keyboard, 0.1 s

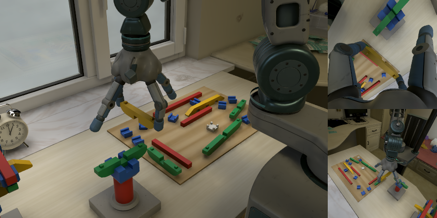R -58 375 625, -1 100 0, -68 0 73, 122, tips 0 -70 157, 117 0 144, 0 71 157, -112 0 148. Base. Camera 568, 0 51 86, 100 -1 0

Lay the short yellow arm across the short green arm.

> a5 r7 s21 x15
